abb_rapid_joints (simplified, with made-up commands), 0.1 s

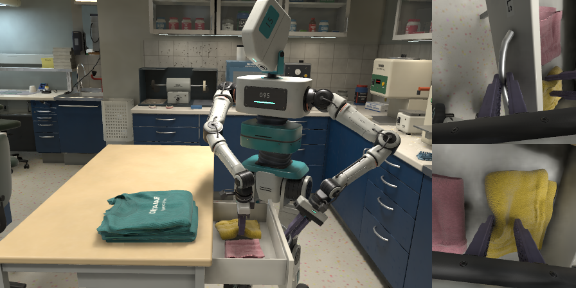R joints 63 -10 -104 45 -95 80 119, 397 25 706, -25 -14 -96, -83 -47 29, 39. L joints 19 65 -63 104 73 -27 56, 381 221 716, 30 -51 -81, 40 -70 59, 12. Torso joints 400. Base. Camera 1636 597 1442, -84 -48 -26, -50 87 2
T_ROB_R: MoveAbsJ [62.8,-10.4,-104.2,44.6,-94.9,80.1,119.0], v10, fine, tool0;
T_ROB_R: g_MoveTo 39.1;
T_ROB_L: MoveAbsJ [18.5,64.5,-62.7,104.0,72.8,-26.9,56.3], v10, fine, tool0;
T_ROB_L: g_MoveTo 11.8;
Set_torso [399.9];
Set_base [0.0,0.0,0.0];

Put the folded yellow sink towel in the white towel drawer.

T_ROB_R: MoveAbsJ [63.3,-9.4,-104.1,46.7,-95.3,79.3,120.0], v100, fine, tool0;
T_ROB_R: g_MoveTo 44.1;
T_ROB_L: MoveAbsJ [18.4,64.7,-62.7,103.9,72.8,-26.9,56.3], v30, fine, tool0;
T_ROB_L: g_MoveTo 0.3;
